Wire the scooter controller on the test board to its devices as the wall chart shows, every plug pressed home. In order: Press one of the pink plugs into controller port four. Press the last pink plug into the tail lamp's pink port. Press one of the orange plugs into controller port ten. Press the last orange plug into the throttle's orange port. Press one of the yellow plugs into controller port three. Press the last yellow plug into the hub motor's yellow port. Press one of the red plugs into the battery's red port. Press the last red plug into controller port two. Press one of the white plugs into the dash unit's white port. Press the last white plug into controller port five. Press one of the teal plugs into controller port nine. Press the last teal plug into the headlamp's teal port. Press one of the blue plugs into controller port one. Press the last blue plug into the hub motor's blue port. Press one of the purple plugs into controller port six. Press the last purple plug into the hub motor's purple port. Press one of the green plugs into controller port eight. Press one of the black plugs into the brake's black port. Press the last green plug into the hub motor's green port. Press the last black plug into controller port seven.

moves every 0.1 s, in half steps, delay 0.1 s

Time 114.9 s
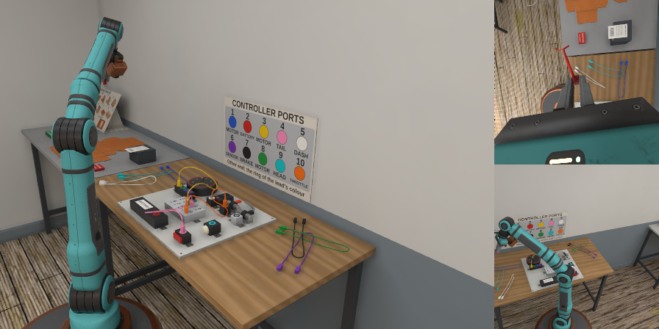C519 R342554676470592527567500575012

hold
hold
hold
hold
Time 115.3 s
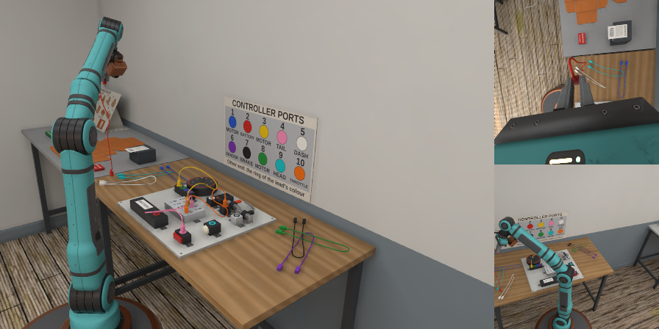C519 R342554676470592527567500574012

hold
hold
hold
hold
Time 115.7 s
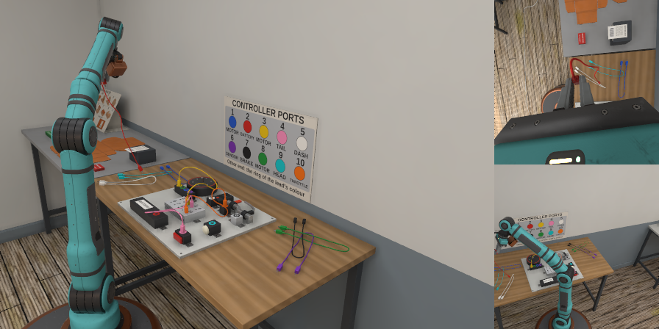C519 R342554676470592527567500575012

hold
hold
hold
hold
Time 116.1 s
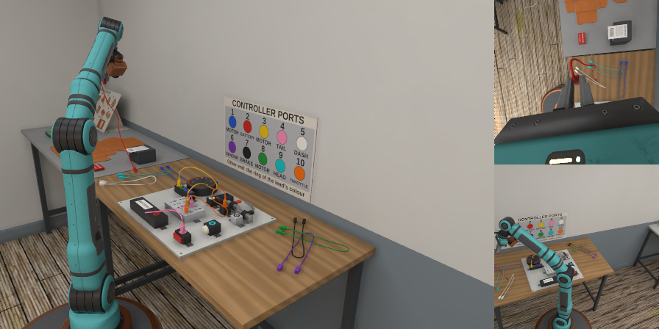C519 R342554676470592527567500575012

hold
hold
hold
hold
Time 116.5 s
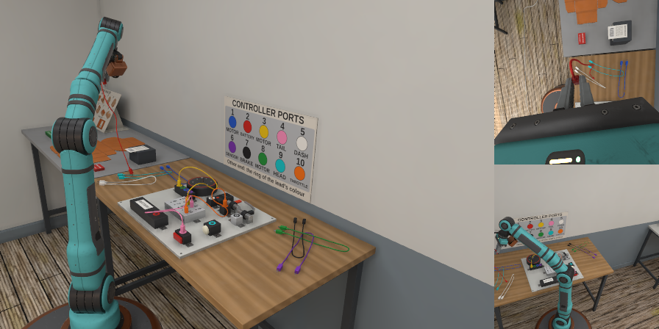C519 R342554676470592527567500575012

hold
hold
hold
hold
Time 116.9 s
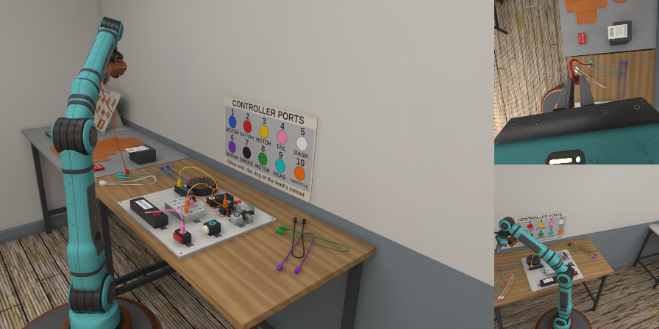C519 R342554676470592527567500575012

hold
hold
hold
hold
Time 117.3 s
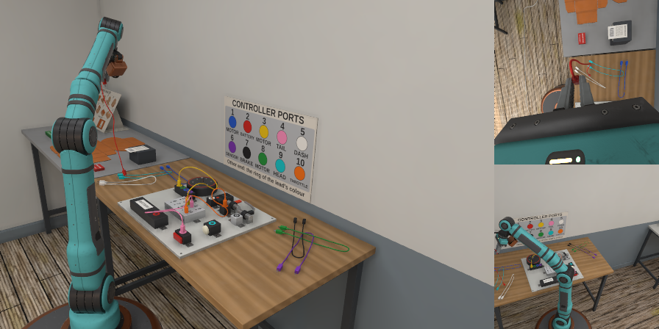C519 R342554676470592527567500575012

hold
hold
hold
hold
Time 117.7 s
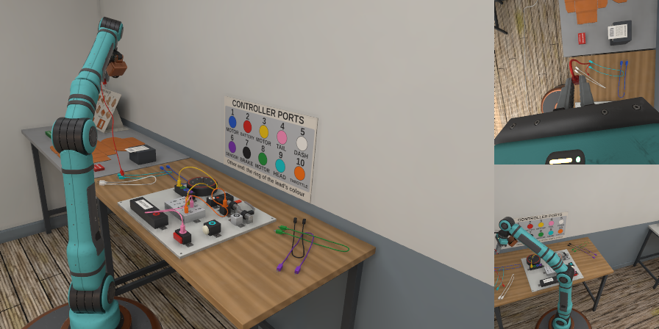C519 R342554676470592527567500575012

R503496495501502501500
R507496493501506501500
R513496491504510504500
R518494487507516505500
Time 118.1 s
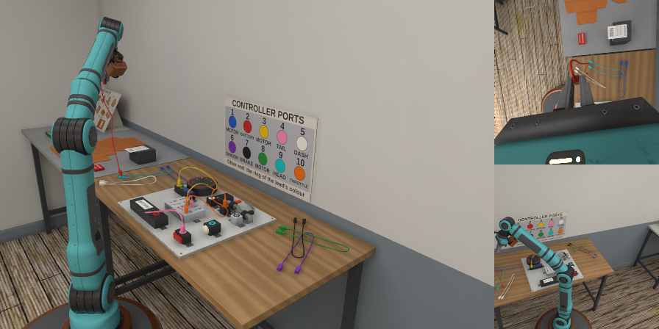C519 R343553676470591527568500574012

R526494484510522507500
R531496481511528509500
R535496478513532510500
R536500478515532511500
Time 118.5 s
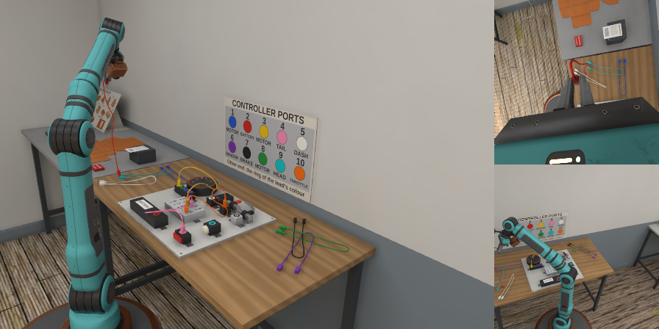C519 R346553674470589533574500567012

R535504480515532510500
R532510481516532509500
R526518484514530508500
R520528487515530507500
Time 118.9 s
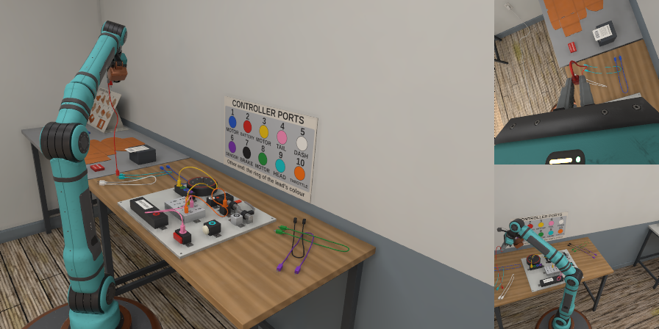C519 R351554672471585545584500554012

R517538487513528505500
R517550484513526505500
R524568469512522503500
R534586452511520505500
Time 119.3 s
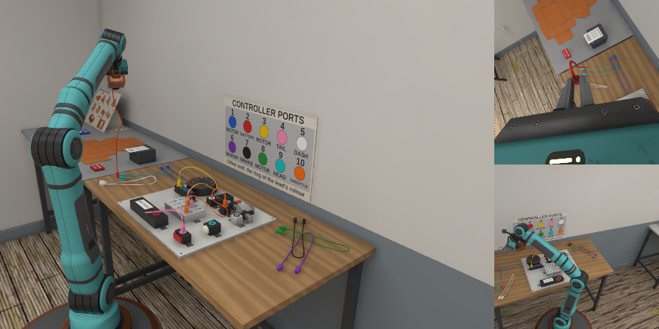C519 R354559670476580554591500541012

R552604422507514503500
R567618397506510502500
R579620380
R585616371
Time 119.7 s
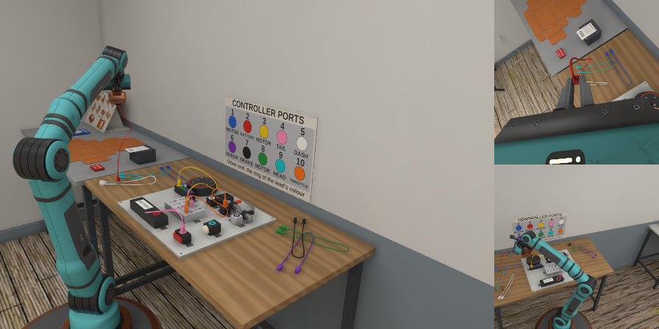C519 R361574661479577560594500533012

R584606372501504498500
R580596377
R575590384
R569582392
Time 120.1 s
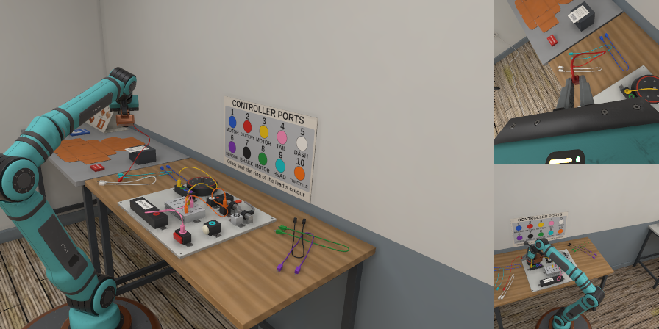C519 R374591642479576562595500531012

R566578400
R562574405
R559570408498500499500
R558568412
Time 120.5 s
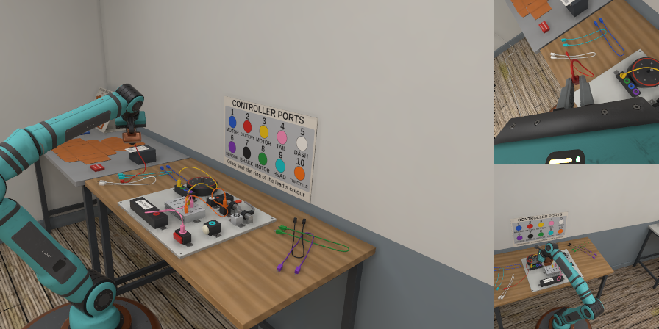C519 R384603626480576562595500531012

R557566413
R559566414
R559566414
R557566413
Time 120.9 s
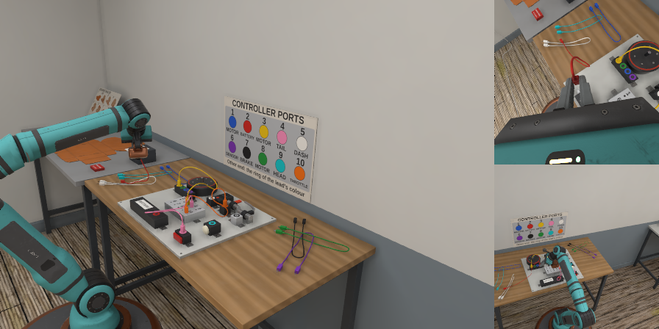C519 R393614613480576562595500531012

R557566415
R559566414
R562568413
R563570409
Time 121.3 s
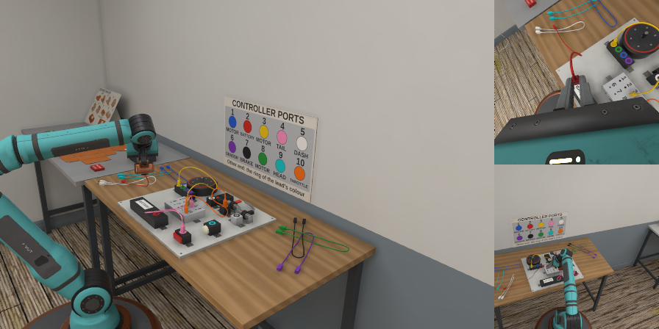C519 R401624600480575563595500531012

R564578405
R565588403
R556594415
R545594432
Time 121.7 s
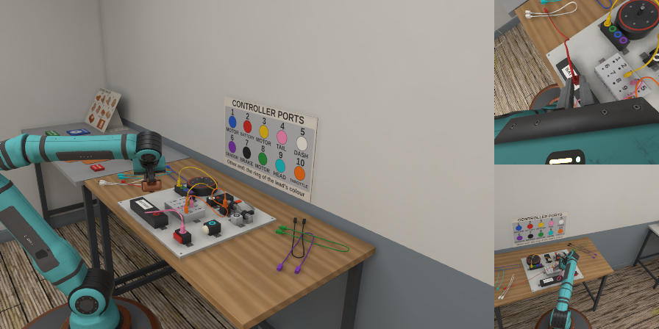C519 R412637585480575563595499530012

R528586457
R516574476
R508560488
R504546495
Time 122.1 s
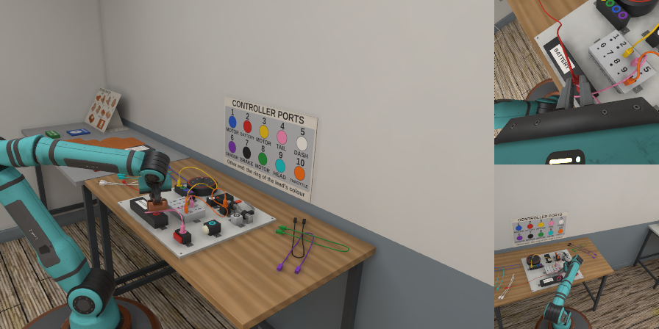C519 R416649579480576562595500531012

R501532496500500500500
R501522498
hold
hold
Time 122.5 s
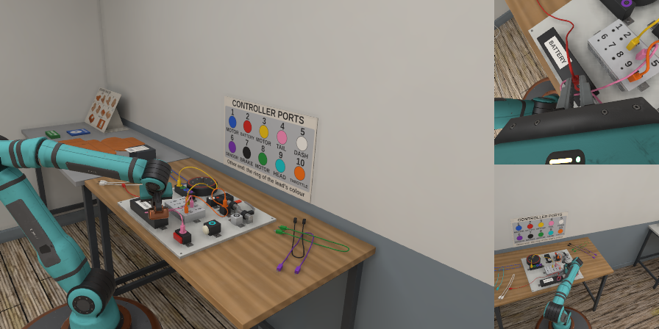C519 R416655578480576562595500531012

hold
hold
R502502494
R503506490
R504512489
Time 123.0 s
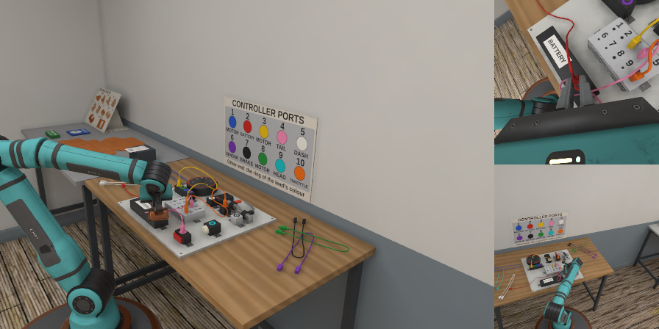C519 R416656578480576562595500531012

R503514490
R502516494
R501514496
hold
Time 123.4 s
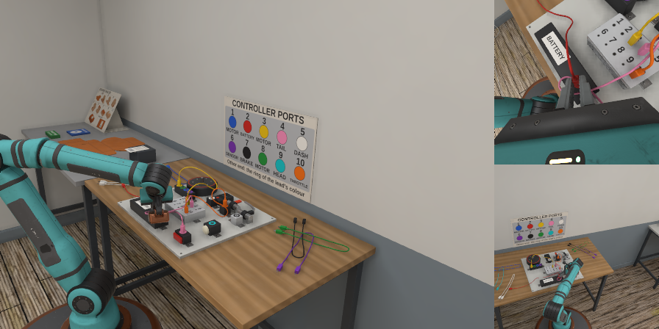C519 R417658577480576562595500531012

R501508498498500499500
hold
hold
hold
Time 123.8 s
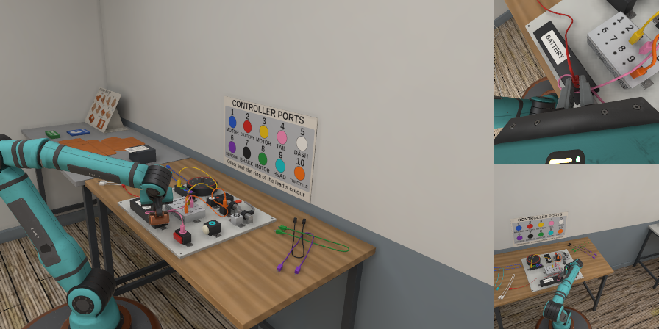C519 R417659577480576562595500531012

R501508498
R501512498
R501518498
R501522498
hold
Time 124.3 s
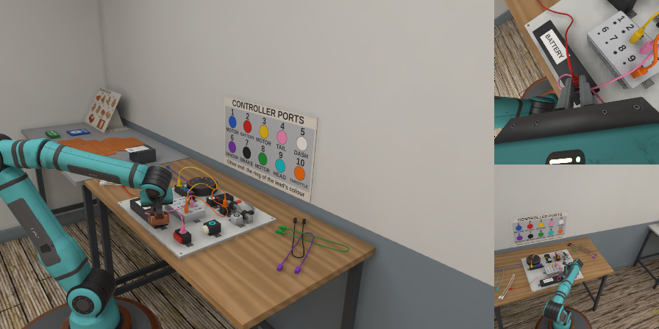C519 R417660577480575563595500531012

hold
R501512498
R501508498
R501504498
R501500498
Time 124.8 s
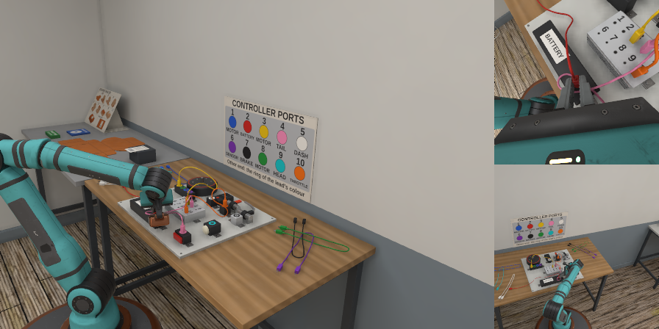C519 R417660577480575563595499531012

hold
hold
hold
hold
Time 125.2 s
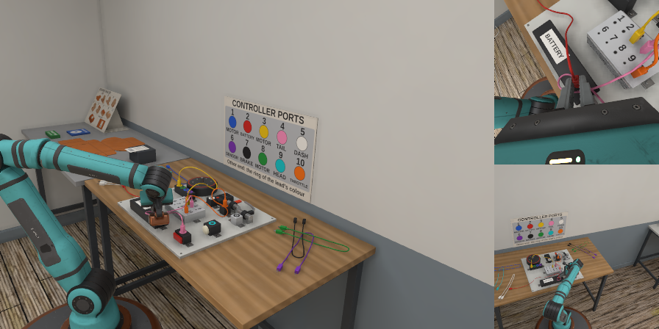C519 R417660577480576562595500531012

R501494496
R501486496
R501478496
R501472496
R501478496
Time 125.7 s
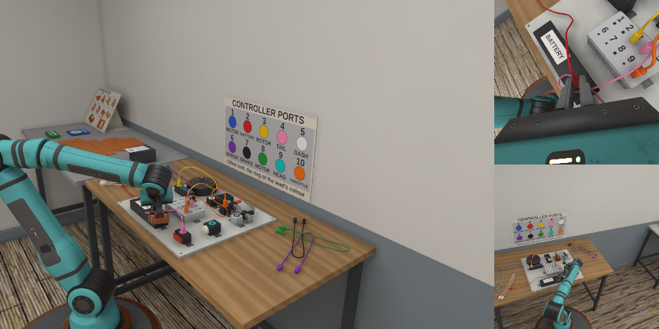C519 R417658577480576562595500531012

R499486497
hold
hold
hold
